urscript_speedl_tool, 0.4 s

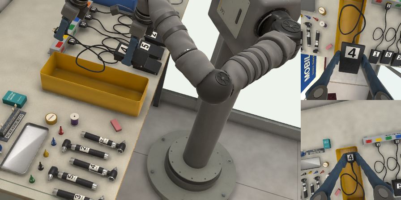R -196 869 1065, -35 93 9, 26 0 96, 22. L 49 870 995, -15 99 4, 26 0 97, 69. Camera 1087, 10 74 67, 99 -13 0

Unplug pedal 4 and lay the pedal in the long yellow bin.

speedl(in_tool([-0.060, -0.021, 0.158, 0.00, 0.00, 0.00]), a=5) # right
rq_move(255) # right
speedl(in_tool([-0.027, -0.019, 0.166, 0.00, 0.00, 0.00]), a=5) # left
rq_move(134) # left
